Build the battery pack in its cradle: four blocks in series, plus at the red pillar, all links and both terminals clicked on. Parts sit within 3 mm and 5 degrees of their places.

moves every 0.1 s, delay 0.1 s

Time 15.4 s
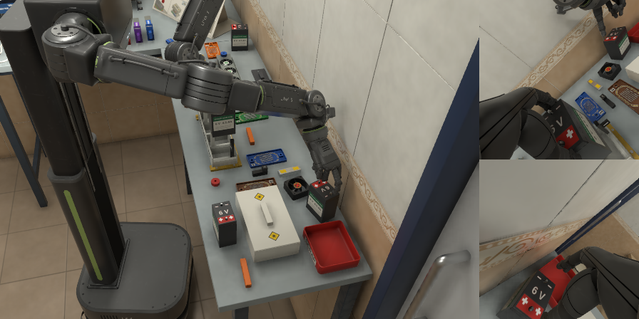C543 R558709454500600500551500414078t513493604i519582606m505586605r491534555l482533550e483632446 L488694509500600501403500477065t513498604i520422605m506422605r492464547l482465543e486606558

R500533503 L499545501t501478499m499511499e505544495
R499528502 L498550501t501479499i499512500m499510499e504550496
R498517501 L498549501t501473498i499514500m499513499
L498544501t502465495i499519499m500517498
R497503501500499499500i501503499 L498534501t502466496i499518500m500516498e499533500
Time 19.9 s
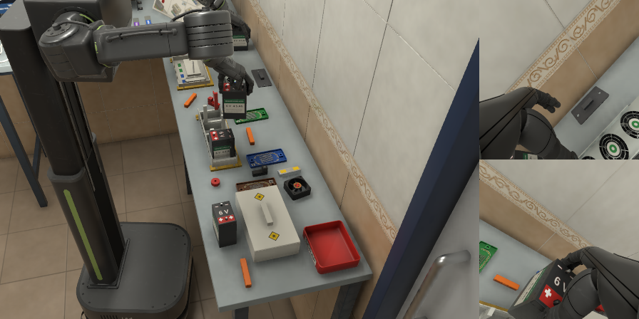C543 R493687527500600499600500503064t513502605i520580606m506579605r492536547l482535543e485608460 L498707638499600499401499490081t513507604i520414605m505414605r492466555l482467550e410626647

R457507543501481500500 L505498576501502499500
R467509532501485500500e501516529 L505498575
R480508518 L505498575500502499500
R490504508 L505498572500502499500
L504498562
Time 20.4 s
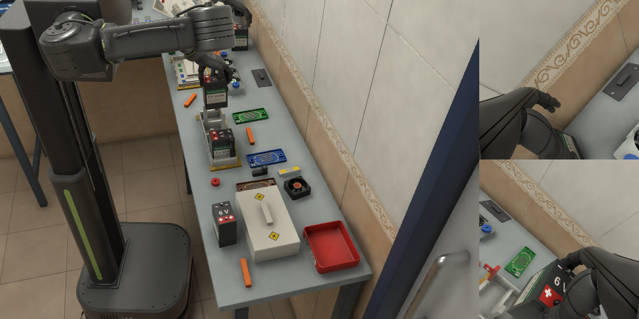C543 R482691540500600500597500522064t513502605i520580606m506579605r492536547l482535543e485613471 L499707668499600499400499492081t513507604i520414605m505414605r492466555l482467550e416626647

L504498548501502498500
R498497499 L502498530
hold
hold
hold
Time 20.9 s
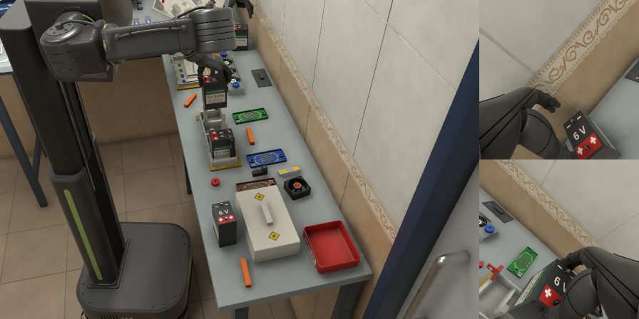C543 R481691540500600500597500523064t513502605i520580606m506579605r492536547l482535543e485613472 L501707681500600499400500494081t513507604i520414605m505414605r492466555l482467550e423626646

hold
hold
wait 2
L498498497
R497497498 L498497496
hold
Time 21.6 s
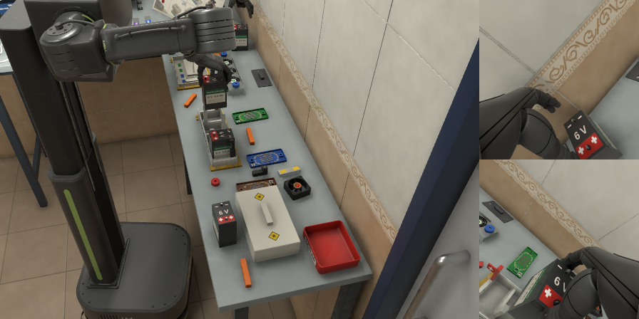C543 R481691540500600500597500523064t513502605i520580606m506579605r492536547l482535543e485613472 L501707681500600499400500494081t513507604i520414605m505414605r492466555l482467550e423626646

hold
hold
hold
R498504496500499500500 L499505496
R498512495 L500513495501499500500
R498524494 L500524494
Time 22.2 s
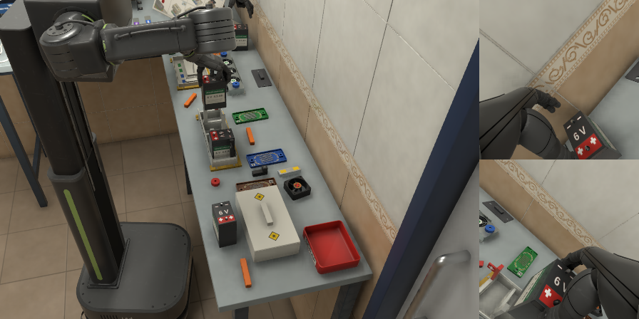C543 R481692539500600500597500523064t513502605i520580606m506579605r492536547l482535543e486614471 L501708681500600499400500494081t513507604i520414605m505414605r492466555l482467550e424627646

R498535496e501534501 L500531495e520515495
R498545497e500546501 L499532496e518520495
R498550498t503540492e497553501 L499528497
R498550499e495553498 L498518498
R498545498e493547499
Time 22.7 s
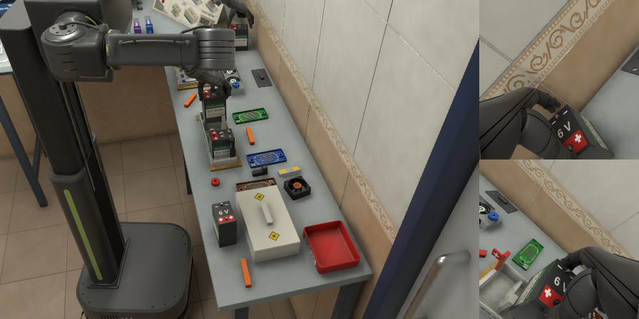C543 R481708538500600500597500523064t513503605i520580606m506579605r492536547l482535543e485631471 L502719680500600500400500493081t513507604i520414605m505414605r492466555l482467550e429632645

R497535498e494534500
R498524498 L498499498
Rt502539493m499478497
hold
hold
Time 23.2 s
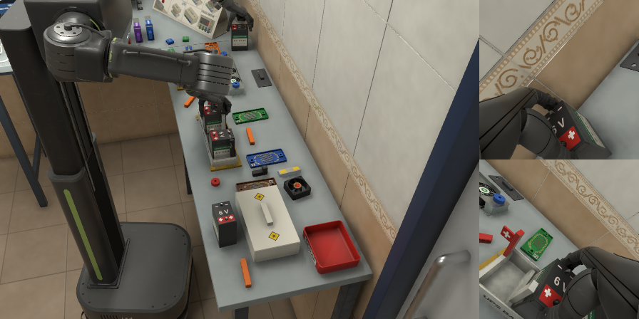C543 R481720538500600500597500523064t513503605i520580606m505579605r492536547l482535543e484640471 L501721680500600500400500493081t513507604i520414605m505414605r492466555l482467550e430633644

hold
R499500498t501531496i499487501m500483498 L499500498t500496500i500504500m500503500
R499499498t500511500i500496501m500494500 L499502498t500494500i500506500m500508500
Rt500499500i500501500m500501500 Lm500506500
Rt500499500i500501500m500501500 Lt500495500i500505500m500505500
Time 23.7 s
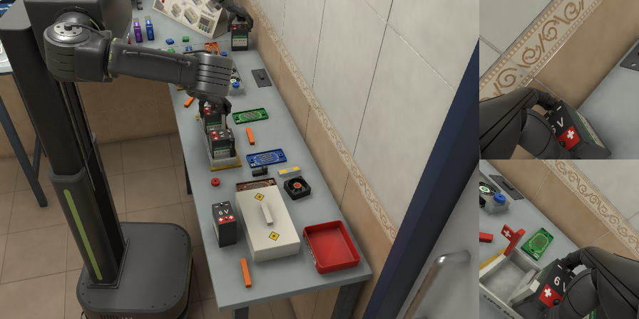C543 R481721538500600500597500523066t513502605i520581606m506579606r492536547l482535543e484640471 L502721680500600500400500493071t513503604i520419605m505419605r492466555l482467550e430633644

Rt500499500i500501500m500502500 Lt500499500i500501500m500501500
R498497499t500499500i500502500m500502500 Lt500481501i500509501m500509500r500500499l500500499
R498488499t500494500i500505499m500505500r500500501l500500501 Lt502463496i499518500m500518498r500500497l500500498
R499476498500499500500t500492500i500506499r500498503l501498502 Lt503450489i499526499m499525496
R500462491500496500500t500495500r500499505l500499504e506471487 L499494499l501500498
R502455482500492500500r500499503l500499503e507461474 L499487498t504451488i498527498m499526495r500500498l501499498
